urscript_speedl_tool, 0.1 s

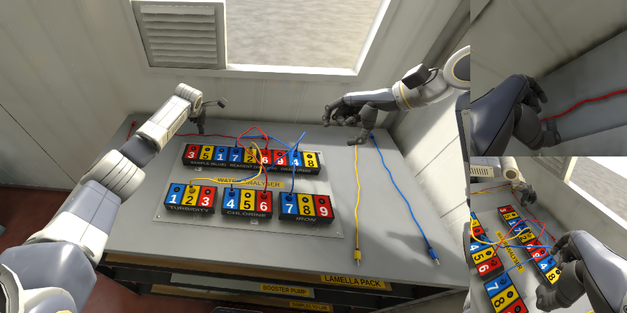R 246 334 383, -31 94 -16, -46 -1 89, 39, tips 15 10 115, 15 84 116, 6 44 74, -10 40 66, -22 39 60. L -131 541 656, 0 100 0, 7 0 -100, 17, tips 17 -24 106, 17 -70 108, 6 -43 74, -10 -40 66, -21 -39 60. Base. Camera 1386, 0 73 68, 100 0 0

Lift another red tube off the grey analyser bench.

speedl(in_tool([0.000, 0.000, 0.000, 0.00, 0.00, 0.00]), a=5) # right
rq_move(150) # right
set_thumb([0.000, 0.000, 0.000]) # right
set_index([0.000, 0.000, 0.000]) # right
set_middle([0.000, 0.000, 0.000]) # right
set_ring([0.000, 0.000, 0.000]) # right
set_little([0.000, 0.000, 0.000]) # right
speedl(in_tool([0.022, 0.000, 0.034, 0.00, 0.00, 0.00]), a=5) # left
rq_move(225) # left
set_thumb([0.005, -0.020, 0.000]) # left
set_index([0.005, 0.024, 0.001]) # left
set_middle([0.000, 0.000, 0.000]) # left
set_ring([0.000, 0.000, 0.000]) # left
set_little([0.000, 0.000, 0.000]) # left
set_base([0.000, 0.000, 0.00])
